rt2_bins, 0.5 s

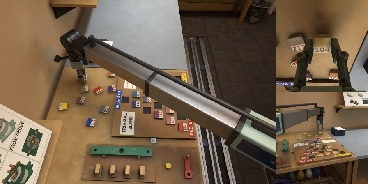R 896 -565 42, 0 0 -100, 9 -100 0, 35. Base. Camera 594 131 842, 2 -60 -80, -100 -3 0

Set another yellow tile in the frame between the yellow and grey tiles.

0 58 128 140 126 128 125 186 128 128 128
